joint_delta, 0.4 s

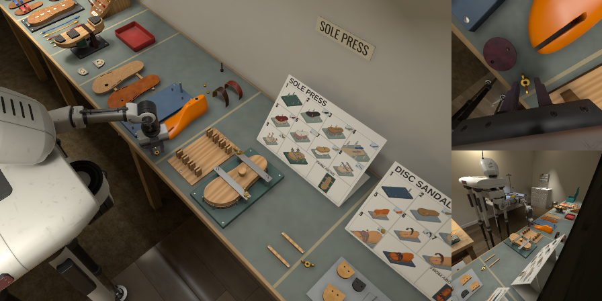R joints -95 90 96 127 -87 -86 80, 566 198 865, 0 0 -100, 93 -38 0, 31. Torso joints 642. Base. Camera 193 -640 2043, 39 45 -80, 74 -67 -1

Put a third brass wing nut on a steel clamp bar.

R502488519497521508500500 B500500500
